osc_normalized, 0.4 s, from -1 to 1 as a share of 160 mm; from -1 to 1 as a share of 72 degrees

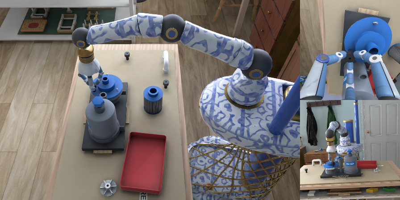R 694 81 958, 1 0 -100, -99 15 -1, 22, tips 0 -19 146, 16 10 146, -17 10 146. Base. Camera 268 817 1874, 14 -60 -78, -97 -23 0

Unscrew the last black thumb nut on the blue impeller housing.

[-0.005, 0.003, -0.006, -0.002, 0.003, 0.239, 0.90, 0.000, 0.000, 0.000, 0.000, 0.000, 0.000, 0.000, 0.000, 0.000, 0.000, 0.000, 0.000]
